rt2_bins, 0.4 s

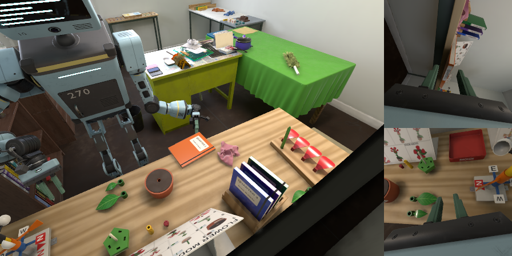R 502 -223 169, 63 13 -77, 21 -98 0, 26. L 322 479 2, 90 -43 0, 1 3 100, 45. Base. Camera 1030 107 796, -65 31 -69, 46 89 -4

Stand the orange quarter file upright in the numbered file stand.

0 128 128 128 128 128 128 195 162 112 132 129 127 126 186 128 128 128
